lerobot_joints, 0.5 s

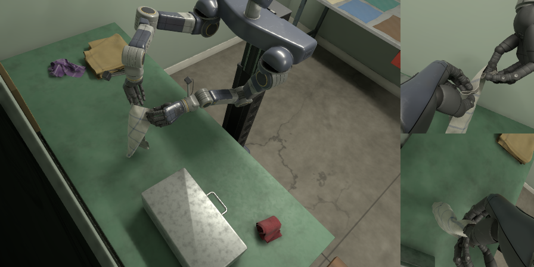R joints 8 105 -87 52 95 -106 140, 579 -43 1148, 5 50 -87, -9 -86 -50, 0, tips 15 49 121, 20 59 126, 4 53 123, -13 50 122, -28 53 109. L joints 83 -27 -99 113 -15 -31 47, 531 -16 1100, 64 -68 -37, -77 -55 -32, 10, tips 16 -37 122, 21 -62 124, 4 -64 124, -13 -63 122, -28 -65 109. Torso joints 636. Base. Camera 936 664 2041, -43 -40 -80, -77 63 10
{"right_j1.pos": 7.8, "right_j2.pos": 104.7, "right_j3.pos": -87.5, "right_j4.pos": 51.6, "right_j5.pos": 95.4, "right_j6.pos": -106.2, "right_j7.pos": 139.9, "right_grip.pos": 0, "right_thumb_x.pos": 14.9, "right_thumb_y.pos": 48.6, "right_thumb_z.pos": 120.8, "right_index_x.pos": 20.2, "right_index_y.pos": 58.9, "right_index_z.pos": 126.2, "right_middle_x.pos": 3.9, "right_middle_y.pos": 52.7, "right_middle_z.pos": 123.0, "right_ring_x.pos": -12.6, "right_ring_y.pos": 50.3, "right_ring_z.pos": 121.6, "right_little_x.pos": -27.7, "right_little_y.pos": 53.1, "right_little_z.pos": 109.2, "left_j1.pos": 82.8, "left_j2.pos": -27.5, "left_j3.pos": -99.3, "left_j4.pos": 113.0, "left_j5.pos": -14.8, "left_j6.pos": -31.5, "left_j7.pos": 47.3, "left_grip.pos": 11, "left_thumb_x.pos": 15.7, "left_thumb_y.pos": -37.5, "left_thumb_z.pos": 121.8, "left_index_x.pos": 20.6, "left_index_y.pos": -61.5, "left_index_z.pos": 124.1, "left_middle_x.pos": 4.3, "left_middle_y.pos": -64.0, "left_middle_z.pos": 124.3, "left_ring_x.pos": -12.8, "left_ring_y.pos": -63.1, "left_ring_z.pos": 121.8, "left_little_x.pos": -28.0, "left_little_y.pos": -65.0, "left_little_z.pos": 109.0, "t1.pos": 636.4, "forward.pos": 0.0, "left.pos": 0.0, "turn_left.pos": 0.0}

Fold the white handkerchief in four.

{"right_j1.pos": 7.8, "right_j2.pos": 104.7, "right_j3.pos": -87.5, "right_j4.pos": 51.6, "right_j5.pos": 95.4, "right_j6.pos": -106.2, "right_j7.pos": 139.9, "right_grip.pos": 0, "right_thumb_x.pos": 18.8, "right_thumb_y.pos": 67.1, "right_thumb_z.pos": 111.1, "right_index_x.pos": 19.6, "right_index_y.pos": 39.5, "right_index_z.pos": 118.2, "right_middle_x.pos": 4.4, "right_middle_y.pos": 49.2, "right_middle_z.pos": 121.2, "right_ring_x.pos": -12.6, "right_ring_y.pos": 50.2, "right_ring_z.pos": 121.7, "right_little_x.pos": -27.5, "right_little_y.pos": 53.8, "right_little_z.pos": 109.2, "left_j1.pos": 83.1, "left_j2.pos": -27.4, "left_j3.pos": -99.5, "left_j4.pos": 113.0, "left_j5.pos": -14.7, "left_j6.pos": -31.6, "left_j7.pos": 47.2, "left_grip.pos": 0, "left_thumb_x.pos": 18.2, "left_thumb_y.pos": -58.3, "left_thumb_z.pos": 113.7, "left_index_x.pos": 19.8, "left_index_y.pos": -46.9, "left_index_z.pos": 119.7, "left_middle_x.pos": 4.1, "left_middle_y.pos": -53.5, "left_middle_z.pos": 121.7, "left_ring_x.pos": -12.8, "left_ring_y.pos": -57.3, "left_ring_z.pos": 121.8, "left_little_x.pos": -27.9, "left_little_y.pos": -58.7, "left_little_z.pos": 109.0, "t1.pos": 636.4, "forward.pos": 0.1, "left.pos": 0.1, "turn_left.pos": 0.0}
